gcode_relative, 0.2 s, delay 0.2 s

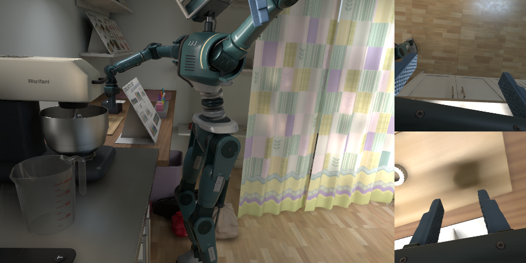R 421 -477 942, -1 0 -100, -39 -92 0, 47. L 143 607 1383, -29 13 -95, 42 91 0, 110. Base. Camera 533 1240 1321, -34 -89 -30, -94 34 5

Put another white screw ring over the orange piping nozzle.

T1 G91 G1 X22.7 Y25.1 Z-13.6 A-0.5 B-0.1 C12.8 S47.0
